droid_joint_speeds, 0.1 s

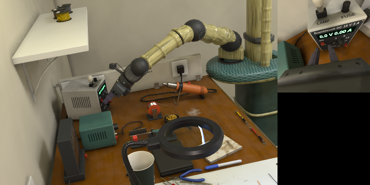R joints -44 60 -27 55 -26 41 -107, 762 304 96, 72 -26 -65, -34 -94 0, 29. Torso joints 489. Camera 727 1615 726, -8 -90 -43, -98 15 -14

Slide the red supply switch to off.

[0.02, 0.00, 0.02, 0.02, -0.01, -0.07, -0.04, 0.76, 0.000]
